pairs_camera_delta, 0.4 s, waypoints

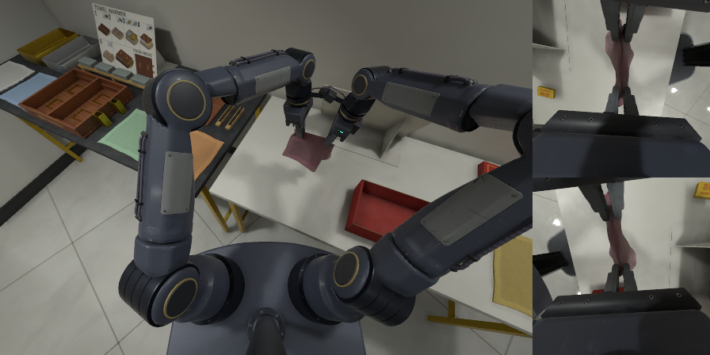R 204 -121 670, -17 42 89, 42 -78 45, 8. L 115 -150 687, 18 56 81, -42 79 -45, 8. Base. Head 0 60. Camera 777, 0 -50 -87

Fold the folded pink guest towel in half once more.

R: position x=+0 y=+1 z=+0 grip=-2 | L: position x=-1 y=+1 z=+0 rotation rx=+0.0 ry=-0.1 rz=+0.0 grip=-2 | base forward=+0 left=+0 turn_left=+0.0 | head pan=+0.0 tilt=-0.1
